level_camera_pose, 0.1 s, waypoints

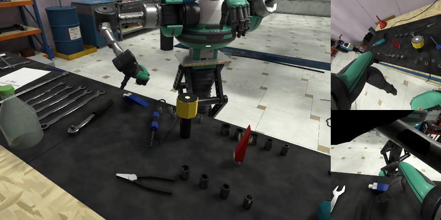R -140 406 874, -36 85 40, 72 -2 69, 90, tips 15 -6 125, 23 99 125, 6 99 125, -10 40 66, -21 39 60. L 232 176 839, 0 100 0, -22 0 98, 96, tips 15 12 123, 21 -106 124, 4 -106 125, -13 -107 122, -28 -104 102. Camera 508, 0 53 85, 100 -1 0
R465601468464585540572498569090t500500500i500500500m500500500r500500500l500500500 L558544460500600500478500598096t500500500i500500500m500500500r500500500l500500500

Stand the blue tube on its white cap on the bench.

R464610472458586527554500584090t500499500m500501500
